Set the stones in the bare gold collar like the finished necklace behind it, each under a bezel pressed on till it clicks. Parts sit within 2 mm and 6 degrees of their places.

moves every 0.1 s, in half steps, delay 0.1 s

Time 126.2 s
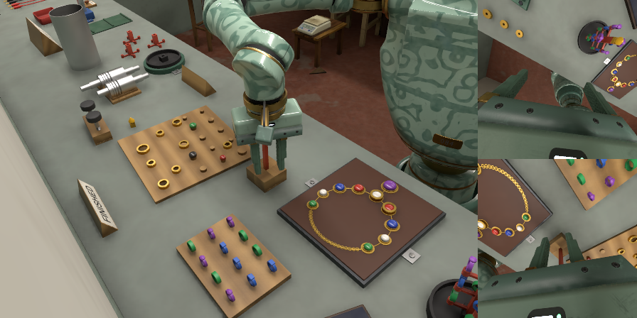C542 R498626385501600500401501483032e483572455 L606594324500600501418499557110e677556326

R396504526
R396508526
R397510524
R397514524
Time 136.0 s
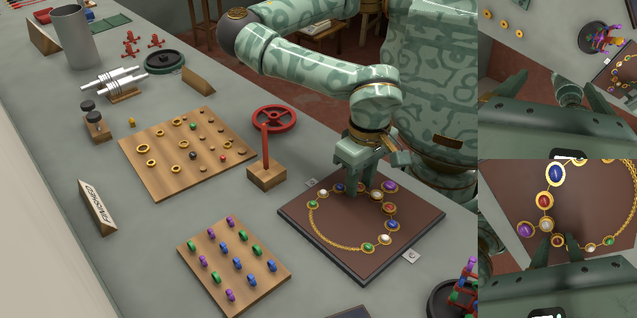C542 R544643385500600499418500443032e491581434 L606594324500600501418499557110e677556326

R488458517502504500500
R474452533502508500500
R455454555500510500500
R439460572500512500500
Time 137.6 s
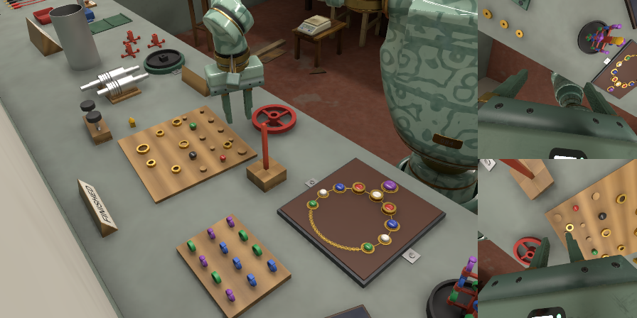C542 R481628428501600500403501476032e488574500 L606594324500600501418499557110e677556326

R390520514500514502500
R392526508502514502500
R405532505502514502500
R423536503500514502500
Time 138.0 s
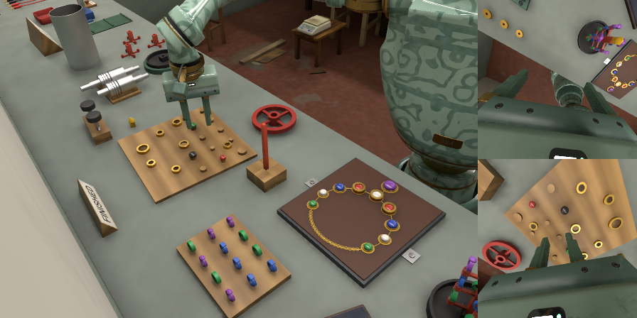C542 R461633430501600500401501485032e488575498 L606594324500600501418499557110e677556326

R451538502500512502500
R476534501500508502500
R494526501500504502500
R498514500
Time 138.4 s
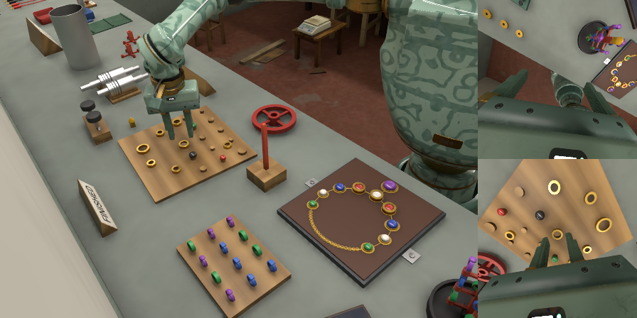C542 R453640430501600500400501492032e486577494 L606594324500600501418499557110e677556326

R500506500
R500502500
hold
hold
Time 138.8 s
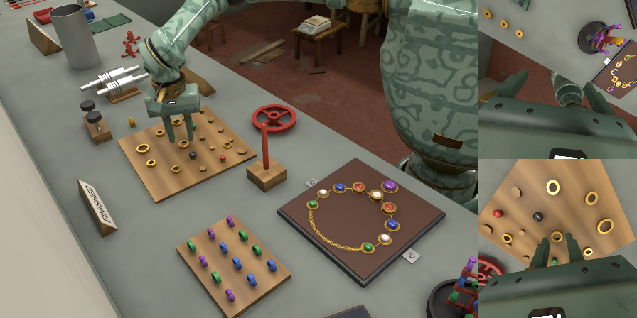C542 R452641430500600500400500492032e486577493 L606594324500600501418499557110e677556326

R502500500
R502508500
R502514502
R502516502
R502514502
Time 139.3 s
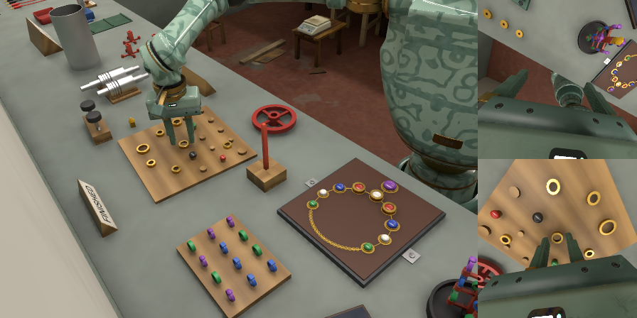C542 R453644430500600500400500492032e486578493 L606594324500600501418499557110e677556326

R500510500
R500506500
hold
hold
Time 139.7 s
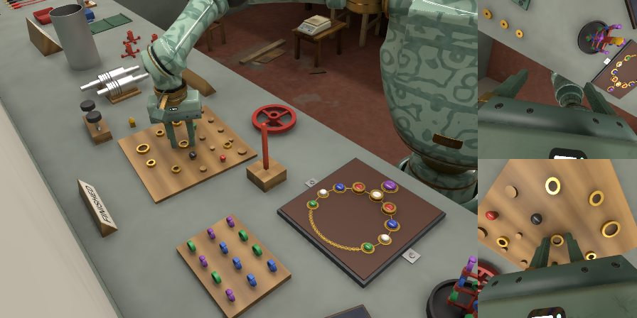C542 R453646430500600500400500492032e486578493 L606594324500600501418499557110e677556326

hold
R500500500500500500468
hold
hold
hold
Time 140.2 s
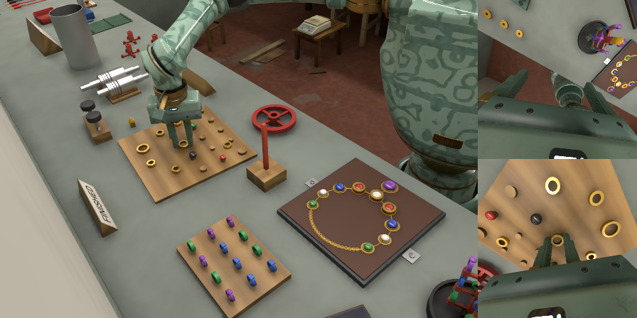C542 R453646430500600500400500492023e486578493 L606594324500600501418499557110e677556326

R502492500
R502482500
R505466494
R514452481
R529448461e494482481
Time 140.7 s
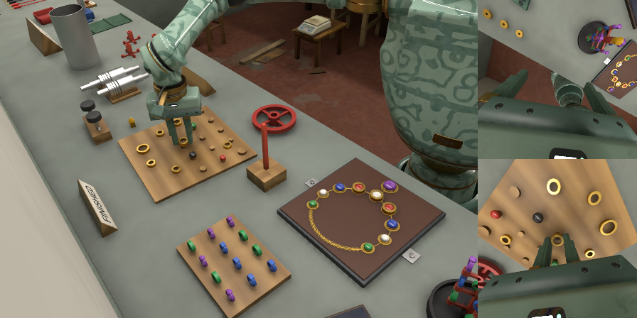C542 R453641429500600500400500492023e486577493 L606594324500600501418499557110e677556326

R543450439
R555456426
R562464418
R564472419
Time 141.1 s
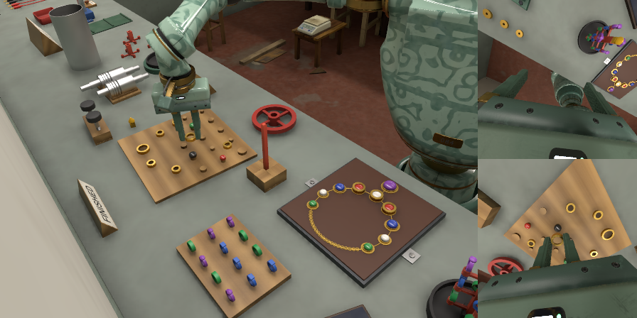C542 R461632418500600500400500492023e484574487 L606594324500600501418499557110e677556326

R566476419
R569482421
R573486424
R577490426e502480432
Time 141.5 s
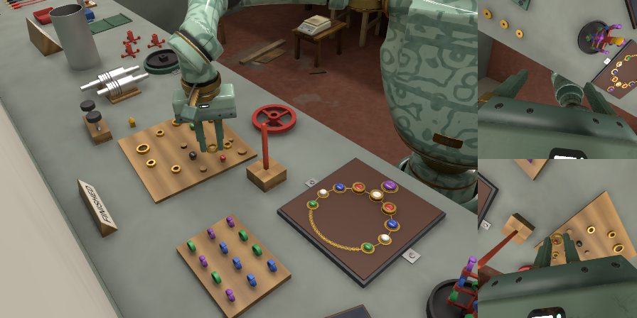C542 R477627399500600500400500492023e482572469 L606594324500600501418499557110e677556326

R583492429e504484428
R586494435e508486430
R587498440
R589498444
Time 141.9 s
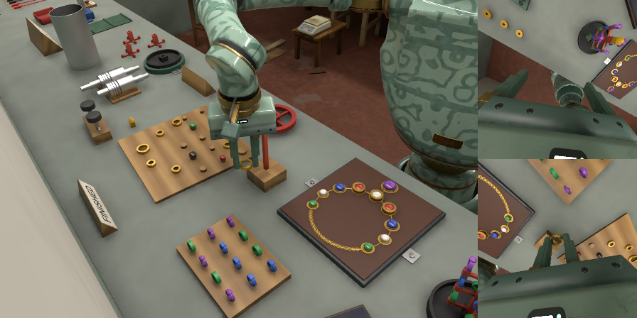C542 R493626386500600501400500492023e483569457 L606595324500600501418499557110e677556326

R594502450
R598504455
R599506459
R601508463
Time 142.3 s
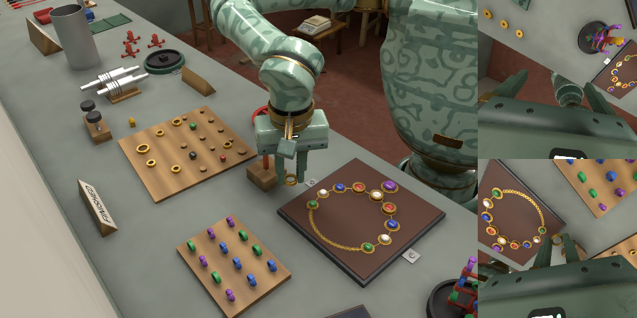C542 R512626375500600500400500492023e487567442 L606594324500600501418499557110e677556326

R602510467
R602514471
R602518473
R595524477
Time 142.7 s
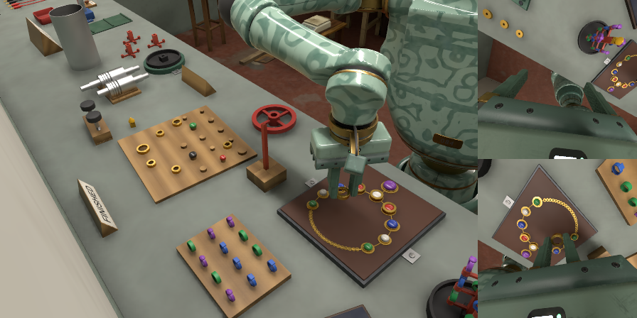C542 R534628367500600500400500492023e495566427 L606594324500600501418499557110e677556326

R585528480
R564532487
R537532494498502500500
R514528498
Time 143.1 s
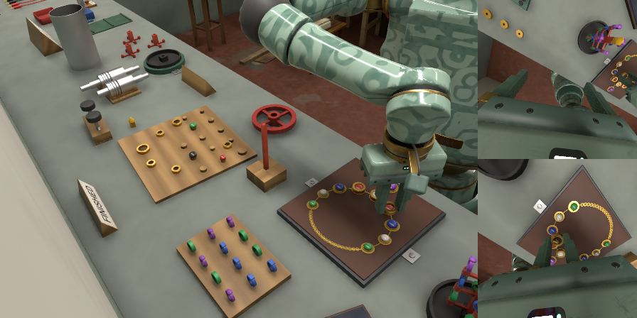C542 R553635363500600500400500493023e504569415 L606594324500600501418499557110e677556326

R504518500
R500510500
R500504502
hold
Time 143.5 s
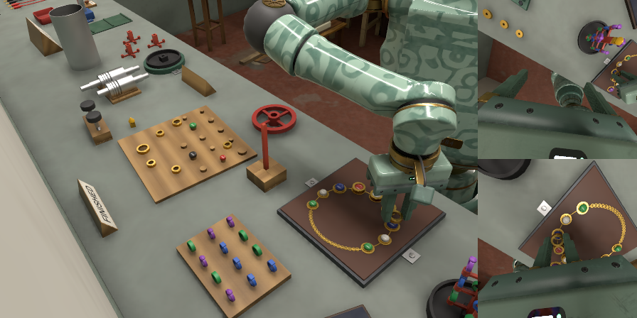C542 R554639363500600500400500493023e505571414 L606594324500600501418499557110e677556326

hold
hold
R500508502
R498516502
R498516502
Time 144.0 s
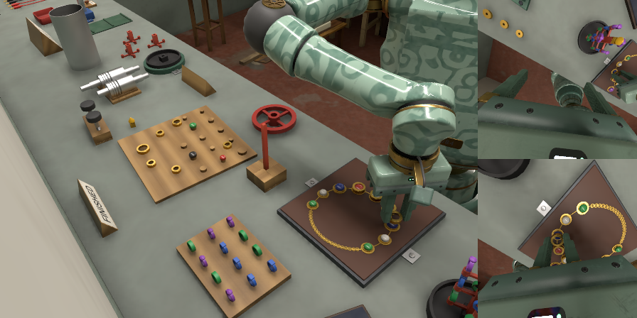C542 R554640363500600500400500493023e504572414 L606594324500600501418499557110e677556326

R500514502
R502514502
R502514500
R500514502
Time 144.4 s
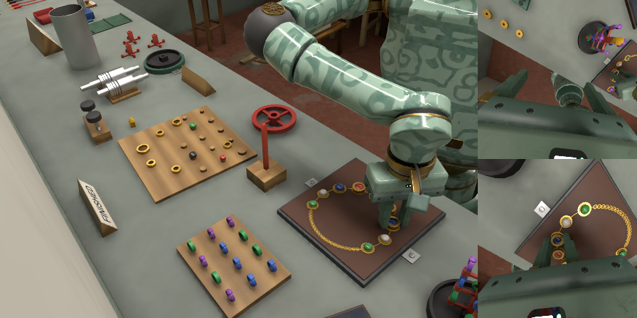C542 R553643363500600499400500493023e504574414 L606594324500600501418499557110e677556326

R500518502
R500522502
R500522502
R500520504
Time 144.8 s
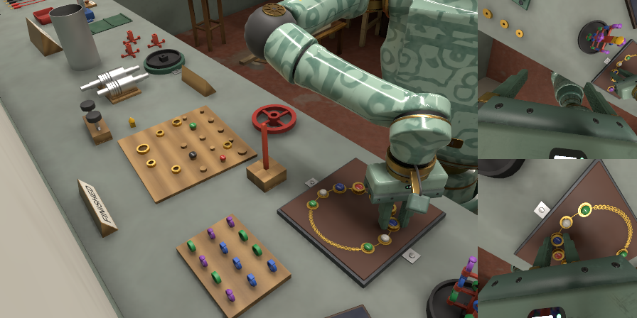C542 R553644363500600499400500493023e504574414 L606594324500600501418499557110e677556326

hold
hold
R500510504
R500504504
R500500504
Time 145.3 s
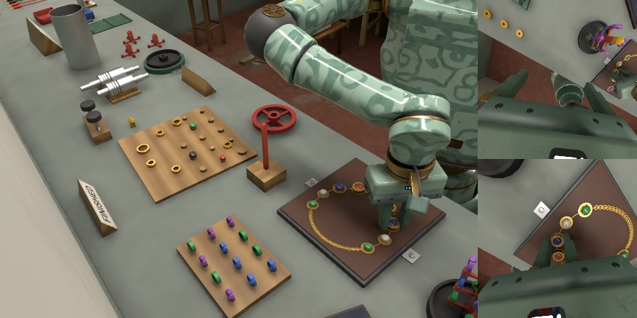C542 R553644363500600499400500493023e504574414 L606595324500600501418499557110e677556326

R500496504
hold
hold
R500498502500500500500
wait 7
R500498502500500500510
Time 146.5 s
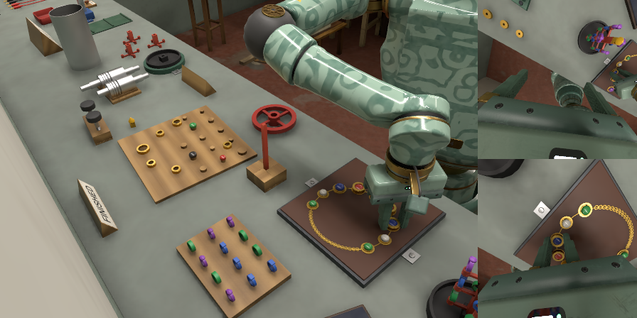C542 R553644363500600499400500493023e504574414 L606594324500600501418499557110e677556326

R500498502500500500509
hold
hold
R502496500
R502486500
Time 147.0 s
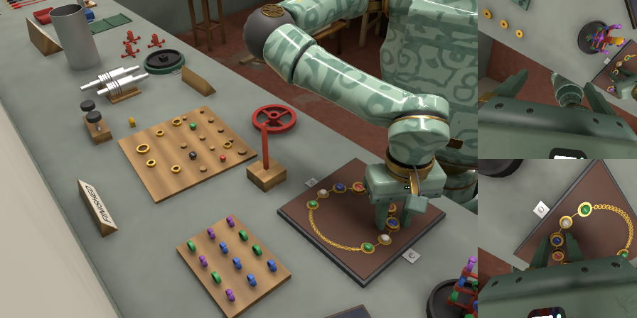C542 R553644363500600499400500493032e504574414 L606594324500600501418499557110e677556326

R499472506502500500500
R490460521
R477456540
R460458564500502500500
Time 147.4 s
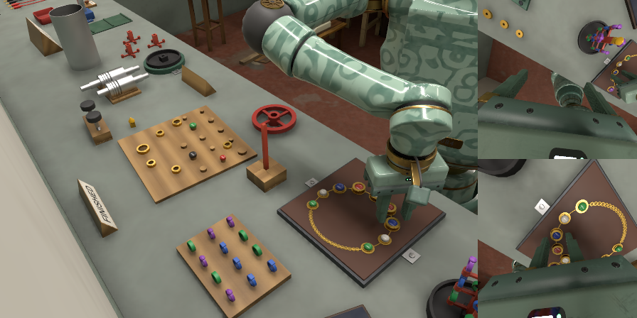C542 R553639364500600500400500493032e503570416 L606594324500600501418499557110e677556326

R448464583500504500500
R441472592
R439478592502504500500
R437482591502504500500
